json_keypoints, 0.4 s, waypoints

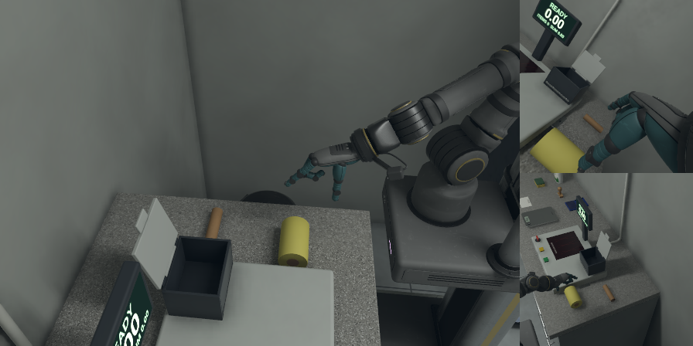R 372 171 178, 33 16 -93, 94 4 34, 61, tips 13 -11 103, 13 89 104, 5 37 63. Camera 396 796 802, 9 -72 -68, -99 -11 -1
{"arm": {"points": [331.8, 151.7, 289.7, 333.9, 169.9, 164.4, 409.7, 172.8, 192.1], "thumb": [12.7, -10.6, 103.2], "index": [13.2, 88.8, 103.9], "middle": [5.3, 36.8, 62.7]}}

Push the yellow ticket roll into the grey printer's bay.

{"arm": {"points": [335.6, 188.0, 202.4, 341.0, 188.2, 75.9, 416.4, 188.2, 105.0], "thumb": [12.6, -9.0, 103.8], "index": [13.2, 87.9, 104.5], "middle": [5.3, 36.7, 62.6]}}
